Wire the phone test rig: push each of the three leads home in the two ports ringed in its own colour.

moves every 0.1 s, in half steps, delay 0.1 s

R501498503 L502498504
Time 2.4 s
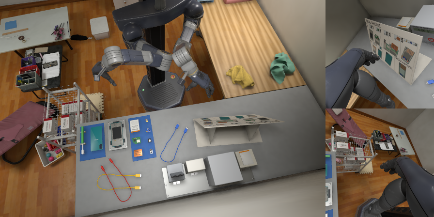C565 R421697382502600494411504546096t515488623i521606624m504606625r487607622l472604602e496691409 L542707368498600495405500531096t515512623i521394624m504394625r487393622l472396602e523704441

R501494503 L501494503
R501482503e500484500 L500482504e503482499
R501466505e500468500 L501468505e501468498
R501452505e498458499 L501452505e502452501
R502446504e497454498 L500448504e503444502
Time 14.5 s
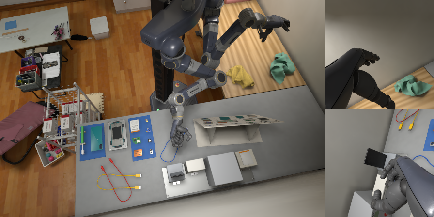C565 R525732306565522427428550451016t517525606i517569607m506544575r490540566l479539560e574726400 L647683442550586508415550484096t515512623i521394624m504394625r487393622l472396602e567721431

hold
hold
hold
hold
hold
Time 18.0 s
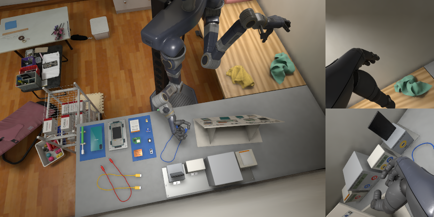C565 R531739326595522477468550419016t517525606i517569607m506544575r490540566l479539560e516766414 L647683442549587509415550485096t515512623i521394624m504394625r487393622l472396602e568721431

R521524544500464500500
R526526543500466500500
R529526538500466500500
R526524531500470500500
R523520525498474499500
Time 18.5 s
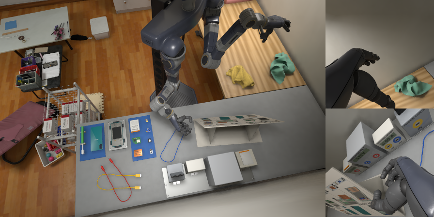C565 R538746338597522508496550414016t517525606i517569607m506544575r490540566l479539560e511766418 L647683442549587509415550484096t515512623i521394624m504394625r487393622l472396602e568721431

R518516517500482500500
R512508511500490500500
R506502506
R501500503500498500500
hold
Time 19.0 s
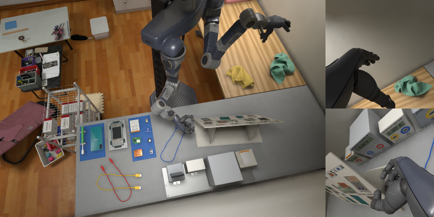C565 R541750341596522520506550414016t517525606i517569607m506544575r490540566l479539560e511766418 L647683442549587509415550485096t515512623i521394624m504394625r487393622l472396602e568721431

hold
hold
hold
R518506505499500502500
R535512507
R545514510
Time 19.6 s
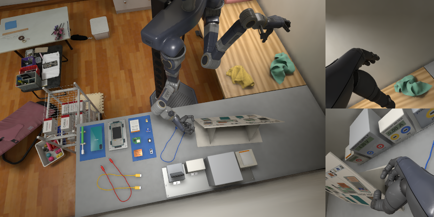C565 R543750341595522520506550414016t517525606i517569607m506544575r490540566l479539560e510766419 L647683442549587509415550485096t515512623i521394624m504394625r487393622l472396602e568721431

R547512511
R540510511
R527506509
R513502505
R504498505
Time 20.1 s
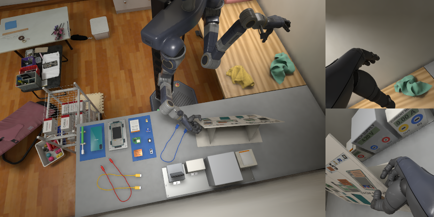C565 R553754343595523520506550414016t517525606i517569607m506544575r490540566l479539560e497764426 L647683442549587509415550484096t515512623i521394624m504394625r487393622l472396602e568721431

hold
hold
Rt500504500i500496500
Rt500505500
Ri500495500
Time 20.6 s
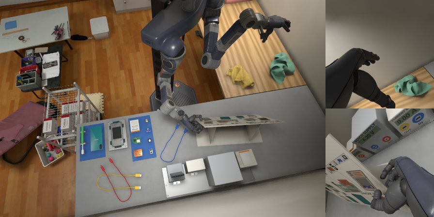C565 R554754343595523520506550414014t517527606i517567607m506544575r490540566l479539560e496764427 L647683442549587509415550485096t515512623i521394624m504394625r487393622l472396602e568721431

Ri500495500
hold
Rt500501500i500495500
Rt500502500i500495500
Rt500503500
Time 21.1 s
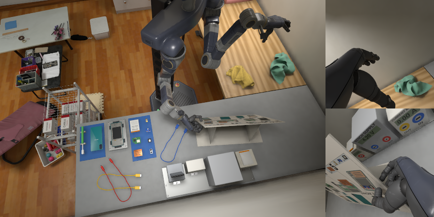C565 R554754343595523520506550414006t517531606i518561608m506543575r490540566l479539560e496764427 L647683442549587509415550485096t515512623i521394624m504394625r487393622l472396602e568721431

Rt500504500i500495500
Ri501495500
Rt501503500i501495500
Rt501503500i501495500
Rt500503500
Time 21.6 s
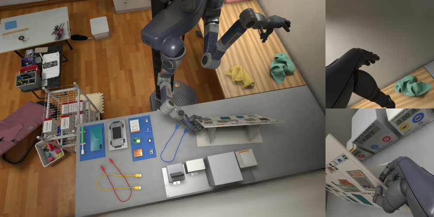C565 R554754343595523520506550414000t518535607i519554608m506543575r490540566l479539560e496764427 L647683442549587509415550485096t515512623i521394624m504394625r487393622l472396602e568721431

Rt500500499i500499499m500500499
Rt500503497i500497497m500500498r500500499l500500498
R506498501t501507495i501493495m500500497r500500497
R515498502t501509494i502492494m500500497l500500497
R530498501t501508495i502493495m500500497r500500497
R544498500t501510495i502491495m500500497r500500497l501500497
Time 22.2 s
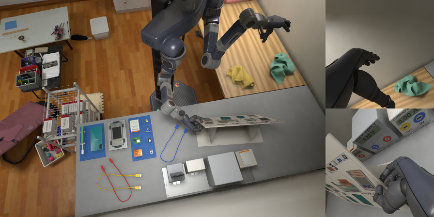C565 R555754343595523520506550414000t518537605i519551607m506544572r490540563l479539558e497764426 L647683442549587509415550485096t515512623i521394624m504394625r487393622l472396602e568721431

R557498501m500500497r500500497
R567498499m500500497r500500497l501501498
R576498500m500500497r500500497l500500498
R580498502
R580498505m500500497r500501498l500500498
